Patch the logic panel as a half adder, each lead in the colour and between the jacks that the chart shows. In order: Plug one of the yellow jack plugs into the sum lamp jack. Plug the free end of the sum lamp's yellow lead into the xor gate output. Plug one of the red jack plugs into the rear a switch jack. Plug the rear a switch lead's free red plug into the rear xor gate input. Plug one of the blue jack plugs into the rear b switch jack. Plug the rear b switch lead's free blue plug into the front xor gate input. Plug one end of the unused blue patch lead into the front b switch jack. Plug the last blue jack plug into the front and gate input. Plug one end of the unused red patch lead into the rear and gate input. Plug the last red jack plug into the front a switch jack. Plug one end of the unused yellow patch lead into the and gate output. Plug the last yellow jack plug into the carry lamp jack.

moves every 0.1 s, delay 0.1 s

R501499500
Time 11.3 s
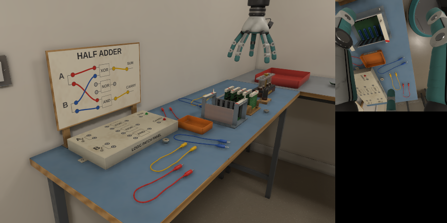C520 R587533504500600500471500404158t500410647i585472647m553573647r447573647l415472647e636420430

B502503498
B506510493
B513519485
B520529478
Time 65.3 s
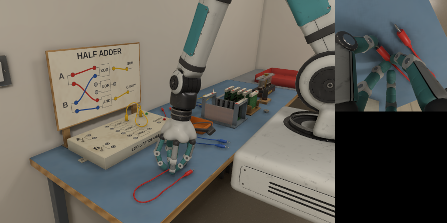C520 R509602414490599489431485430053t500453647i508499647m517523647r483523647l492499647e550447397

R502483501t500500499i496497496l506497496
R502476501i496496496l507496495
R502476501i491497494l508496494
R502480502i488500493l510499493
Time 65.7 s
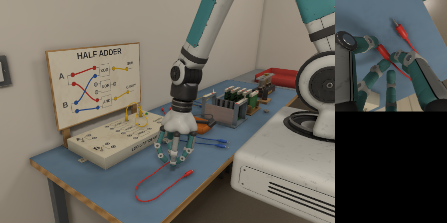C520 R510594414489599489431485430053t500453646i510495646m517523647r483523647l492495646e558443392

R502488501i485503492l512502493
hold
R501498500
hold
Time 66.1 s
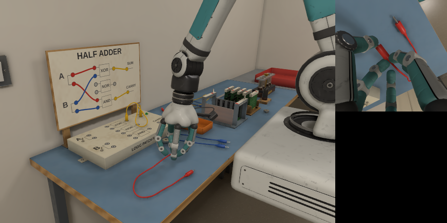C520 R510591414490599489431485430053t500453646i508496646m517523647r483523647l491496646e560442390

hold
Rt500502500i498502499r501499500l501501500
R501500501t500518503i485507489m494492501r506492501l516507489
Rt500514505l516506488
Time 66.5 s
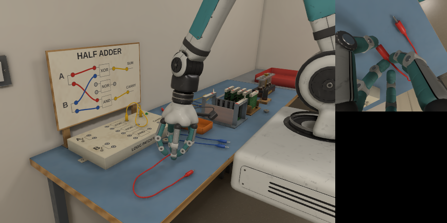C520 R510591414490599489431485430049t500457647i508498646m516523647r484521647l491498646e560442390

Rt500515504i485504490m494492501r506492501l516504489
Rt500517501i486500492m494492500r506492500l514499491
Rt500518498m494492499r506492499
Rt500519497i486499491m494491498r506492498
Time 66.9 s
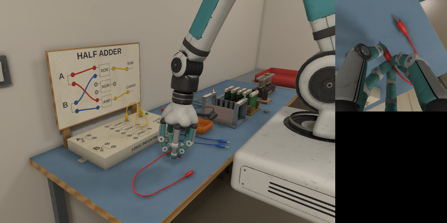C520 R510591414490599489431485430021t500477651i508500645m509514649r491513649l492500645e560442390

Rt500524492i486501491l514501491
Rt500528487
Rt500517489
Rt500511491l513500492
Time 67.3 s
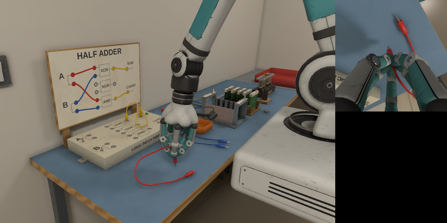C520 R510591414490599489431485430007t500493647i507501644m507512649r493511649l492501644e560442390

Rt500510492r502495498l513500492
hold
hold
hold
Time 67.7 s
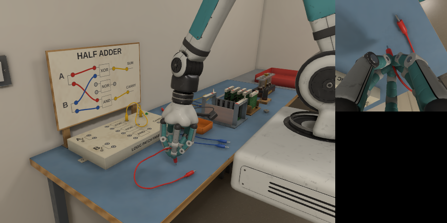C520 R510591414490599489431485430007t500492646i507501644m507512649r493511649l492501644e560442390

hold
hold
hold
R501496500
R501492500501500499500
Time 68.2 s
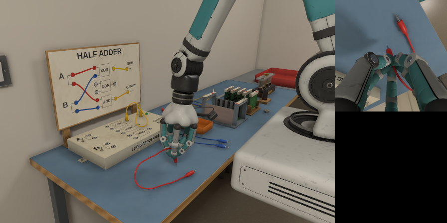C520 R510591414490599489431485430007t500492646i507501644m507512649r493511649l492501644e561442390

R501486500
R501481500502500499500
R500476500502500498500
R500471500502500498500
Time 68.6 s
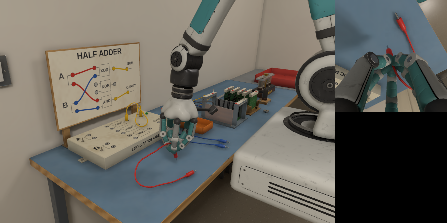C520 R510584414491599492430488429007t500492646i507501644m507512649r493511649l492501644e566440385

R498465502503500499500
R496460503503500499500
R494455504503501499500
R492451505503501500500
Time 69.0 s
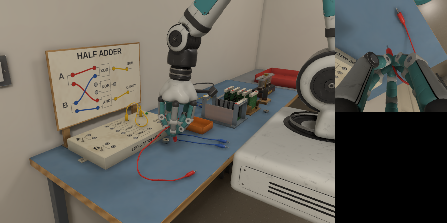C520 R508569415493600496430492429007t500492646i507501644m507512649r493511649l492501644e577437377

R491445506504501501500
R489440508504501501500
R487436509504501501500
R485436510504501502500
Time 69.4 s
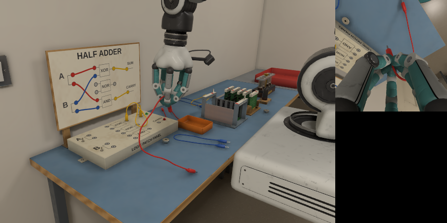C520 R504545418492600502429496430007t500492646i507501644m507512649r493511649l492501644e588437371

R484437513504501503500
R483440516503502504500
R483445521503502504500
R483450525503502504500
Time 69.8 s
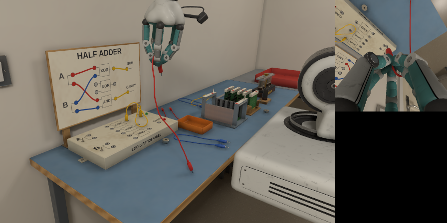C520 R496518424487599508427496431007t500492646i507501644m507512649r493511649l492501644e590437370

R484456529502503504500
R485460532502503504500
R486467534502503503500
R488474534502504502500
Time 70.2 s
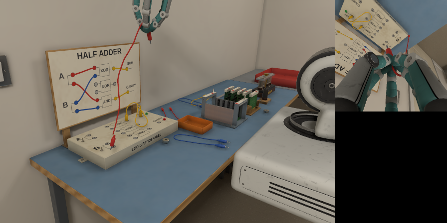C520 R489500436482598512425494434007t500492646i507501644m507512649r493511649l492501644e583437374

R490483532501504502500
R491489531501503501500
R493497530500503500500
R495504529499503499500
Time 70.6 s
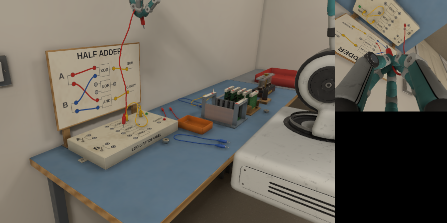C520 R484493450482597513422494438007t500492646i507501644m507512649r493511649l492501644e575438381

R496511526499503498500
R497516523499502497500
R497520519498502497500
R497523514497502497500
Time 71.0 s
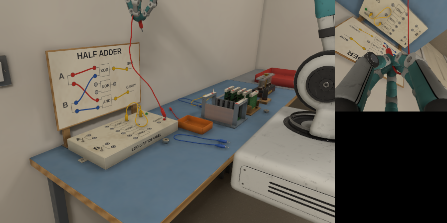C520 R481499461486598512419495441007t500492646i507501644m507512649r493511649l492501644e567440388

R497526508497501497500
R497529504497501496500
R495531501496501497500
R491532499496500498500
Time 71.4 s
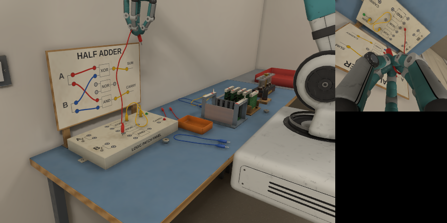C520 R480511464492599507418497443007t500492646i507501644m507512649r493511649l492501644e561443394

R488533497496500499500
R485534496495500500500
R481535495495500502500
R478535495495500503500
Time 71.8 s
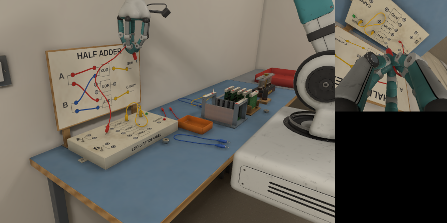C520 R473526463493600500418494443007t500492646i507501644m507512649r493511649l492501644e554447399

R474536494494500504500
R472537494494500505500
R470538494495500506500
R470538494495500506500
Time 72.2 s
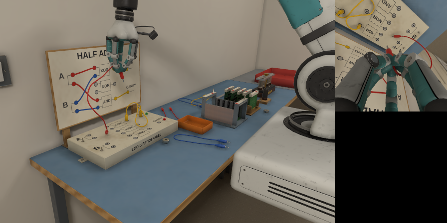C520 R461542460487599492418485444007t500492646i507501644m507512649r493511649l492501644e545453404

R470538493495500507500
R471537493495500507500
R473534494496500507500
R476531495496500506500
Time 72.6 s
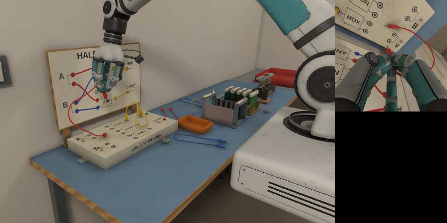C520 R448559456479596484420474446007t500492646i507501644m507512649r493511649l492501644e536462410

R480528495497500505500
R483526496497500505500
R487521497498500504500
R491518498498500503500
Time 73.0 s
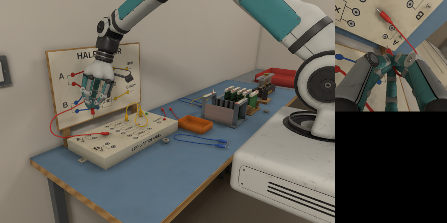C520 R438571454472594480422466447007t500492646i507501644m507512649r493511649l492501644e530469413

R494515498
R497512499
R500508499500500501500
R501505500
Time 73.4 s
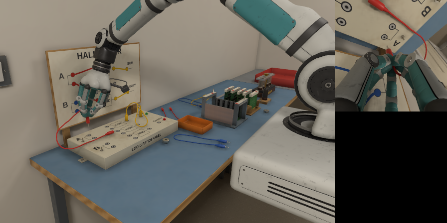C520 R436577454471593478423464447007t500492646i507501644m507512649r493511649l492501644e528472414

R502502500
hold
hold
hold
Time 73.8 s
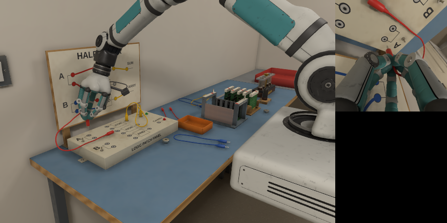C520 R436578454470593478423463447007t500492646i507501644m507512649r493511649l492501644e528472414

R504502501
R507505502
R507507502
R504507501499500499500
R501506500
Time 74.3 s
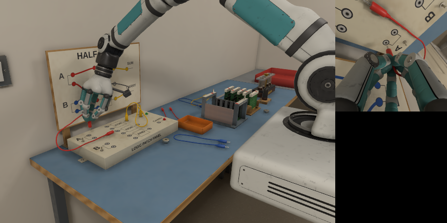C520 R437581454470593478423463447007t500492646i507501644m507512649r493511649l492501644e528473415

R500504500
R500501499
hold
hold
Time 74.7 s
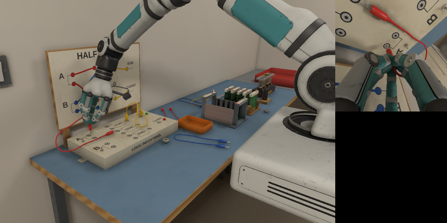C520 R437583454471593478423464448007t500492646i507501644m507512649r493511649l492501644e527474415

hold
R500500501
R499502501
R498503501
R497503500
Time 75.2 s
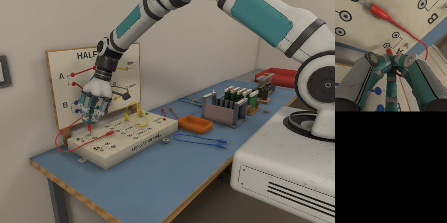C520 R436584454471593478423464448007t500492646i507501644m507512649r493511649l492501644e526475416

R498503499
R499503499
R501503500
R502503500501500501500
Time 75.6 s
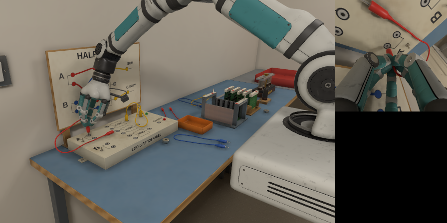C520 R435585454471593478423464448007t500492646i507501644m507512649r493511649l492501644e525477416

R502502500
R502501500
hold
hold
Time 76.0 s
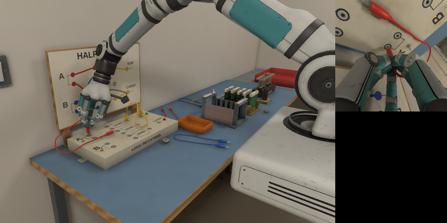C520 R435586454470593478423463447007t500492646i507501644m507512649r493511649l492501644e526476416

R502504500
R503506500
R503509500
R502510499
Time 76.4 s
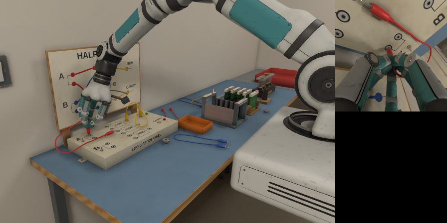C520 R436587454470593479423463447007t500492646i507501644m507512649r493511649l492501644e525477416

R502512499
R502513499
Rr502492497
R502509499t500510494m497491496
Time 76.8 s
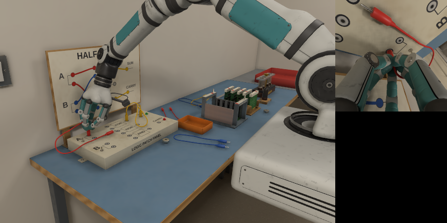C520 R436589454470593478423463447008t500492646i507502644m507512649r494512649l493502644e525478417

Rm497490496
hold
R501508499
R501505499m497490495
R501502499
R502498499
R502496499
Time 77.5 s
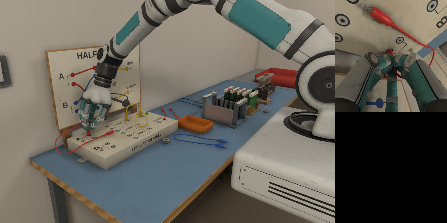C520 R436589454470593478423463447007t500492646i507501644m507511649r494512649l493501644e525477416

R502496499
R502496500m497492496
hold
hold
